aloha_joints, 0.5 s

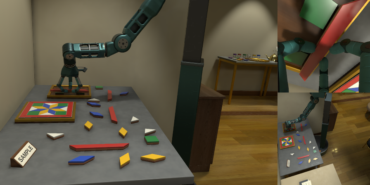R joints -30 29 57 -40 -89 -84, 506 166 31, 0 0 -100, -44 90 0, 27, tips 0 -25 136, 18 10 135, -17 10 135. Torso joints 762. Base. Camera -150 1350 419, 22 -94 -27, -97 -24 7
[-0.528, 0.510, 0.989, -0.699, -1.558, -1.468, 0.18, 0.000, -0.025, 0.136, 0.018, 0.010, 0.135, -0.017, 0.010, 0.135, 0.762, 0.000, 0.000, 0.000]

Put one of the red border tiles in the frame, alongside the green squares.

[-0.527, 0.522, 0.917, -0.700, -1.517, -1.424, 0.08, 0.000, -0.018, 0.133, 0.016, 0.005, 0.132, -0.015, 0.004, 0.133, 0.762, 0.000, 0.000, 0.000]
